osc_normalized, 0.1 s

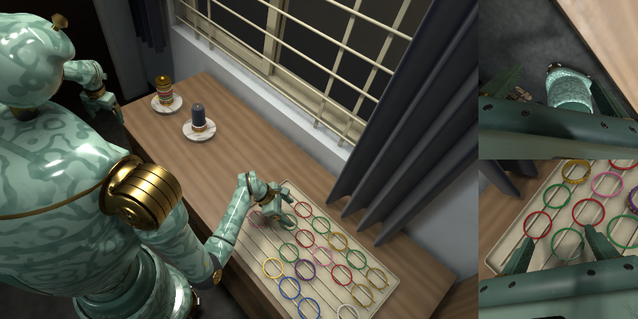R 411 -487 71, 24 -69 -68, -94 -33 0, 81. L 423 279 166, 1 0 -100, 17 -98 0, 110. Base. Camera -132 -501 980, 58 23 -78, 42 -90 5

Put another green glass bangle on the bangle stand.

[-0.006, -0.001, -0.002, -0.013, 0.001, -0.010, -0.47, 0.000, 0.000, 0.000, 0.000, 0.000, 0.000, -1.00, 0.000, 0.000, 0.000]
